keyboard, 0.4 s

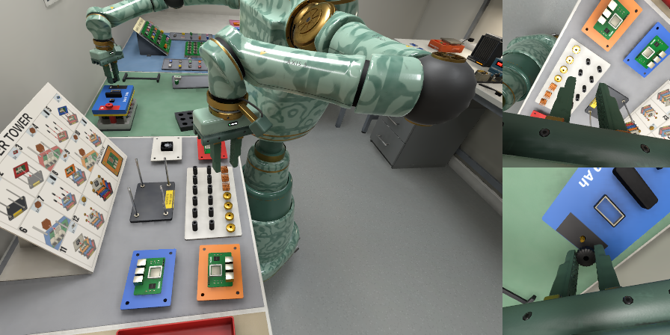R -509 505 1068, 1 100 0, -42 0 -91, 22. L -21 363 430, 0 100 1, -87 0 -49, 28. Base. Camera 1488, 6 65 76, 100 -9 0

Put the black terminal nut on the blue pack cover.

R> d12 f5 s4 x8
